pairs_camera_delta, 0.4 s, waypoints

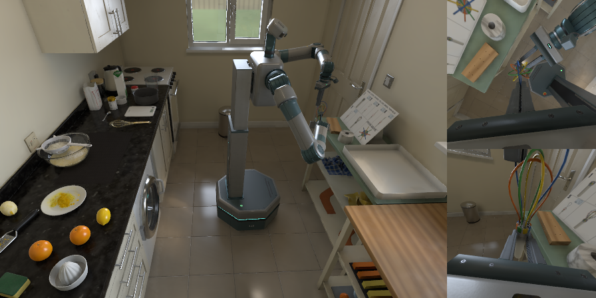R 695 -180 1881, 25 -15 96, 96 18 -22, 24. L 673 -322 1806, -2 81 58, -73 38 -56, 2. Base. Camera 950, 2 -81 -58

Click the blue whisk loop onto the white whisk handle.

R: position x=+0 y=+0 z=+0 grip=-10 | L: position x=-1 y=+7 z=+5 grip=-2 | base forward=+0 left=+0 turn_left=+0.0
